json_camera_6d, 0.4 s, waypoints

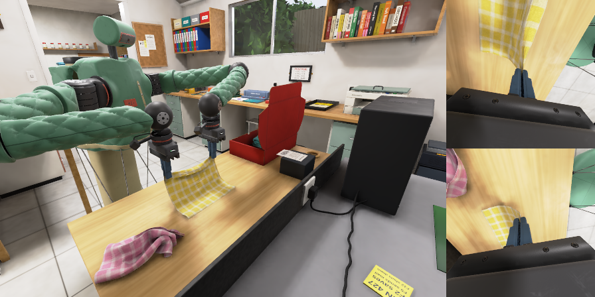R -194 90 710, 3 92 39, -72 -25 64, 2. L -44 27 852, 3 92 39, -72 -25 64, 2. Base. Camera 468, -2 -92 -39
{"right": {"position": [-0.194, 0.090, 0.710], "rotation": [-0.691, 0.300, -0.657, -0.722, -0.251, 0.645], "gripper": 0.002}, "left": {"position": [-0.044, 0.027, 0.852], "rotation": [-0.691, 0.302, -0.657, -0.722, -0.251, 0.645], "gripper": 0.002}, "base": [0.000, 0.000, 0.000]}

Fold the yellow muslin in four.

{"right": {"position": [-0.234, 0.091, 0.751], "rotation": [-0.691, 0.300, -0.657, -0.722, -0.255, 0.643], "gripper": 0.003}, "left": {"position": [-0.083, 0.027, 0.894], "rotation": [-0.692, 0.302, -0.656, -0.722, -0.255, 0.644], "gripper": 0.003}, "base": [0.000, 0.000, 0.000]}
